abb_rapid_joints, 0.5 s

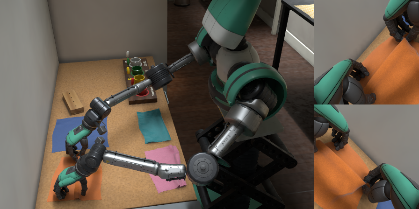R joints 69 -1 -57 56 24 -66 37, 661 64 827, 1 0 -100, 98 20 1, 0, tips 17 47 121, 22 59 126, 4 54 124, -12 51 122, -27 52 109. L joints 58 33 -43 70 49 -60 4, 674 229 815, 1 0 -100, -96 29 -1, 48, tips 15 -14 125, 21 -76 126, 4 -79 126, -13 -77 122, -28 -79 110. Torso joints 221. Base. Camera 497 1132 1763, -11 -82 -56, -99 14 -1
T_ROB_R: MoveAbsJ [68.6,-1.4,-57.2,55.6,24.5,-65.6,37.3], vmax, fine, tool0;
T_ROB_R: g_MoveTo 0.0;
T_ROB_R: Set_thumb [17.3,46.6,120.9];
T_ROB_R: Set_index [22.2,58.7,126.2];
T_ROB_R: Set_middle [4.0,53.6,124.0];
T_ROB_R: Set_ring [-12.0,50.7,121.7];
T_ROB_R: Set_little [-27.4,51.9,109.1];
T_ROB_L: MoveAbsJ [58.4,33.4,-42.5,70.1,49.1,-59.5,3.9], vmax, fine, tool0;
T_ROB_L: g_MoveTo 48.3;
T_ROB_L: Set_thumb [15.0,-14.4,124.7];
T_ROB_L: Set_index [21.0,-76.1,125.6];
T_ROB_L: Set_middle [3.7,-79.3,125.6];
T_ROB_L: Set_ring [-12.5,-77.0,121.8];
T_ROB_L: Set_little [-27.9,-79.5,109.6];
Set_torso [220.9];
Set_base [0.0,0.0,0.0];

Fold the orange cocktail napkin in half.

T_ROB_R: MoveAbsJ [68.7,-1.5,-57.2,55.4,24.5,-65.6,37.3], vmax, fine, tool0;
T_ROB_R: Set_thumb [17.3,55.8,116.8];
T_ROB_R: Set_index [20.6,44.8,121.1];
T_ROB_R: Set_middle [4.2,50.9,122.6];
T_ROB_R: Set_little [-27.3,52.3,109.1];
T_ROB_L: MoveAbsJ [57.7,33.8,-42.6,70.8,49.2,-59.6,4.2], vmax, fine, tool0;
T_ROB_L: g_MoveTo 28.8;
T_ROB_L: Set_thumb [14.7,-21.6,124.8];
T_ROB_L: Set_index [21.0,-65.8,125.6];
T_ROB_L: Set_middle [3.8,-78.6,125.6];
T_ROB_L: Set_ring [-12.5,-66.6,121.8];
T_ROB_L: Set_little [-28.0,-72.6,109.6];
Set_base [-0.1,0.0,0.0];
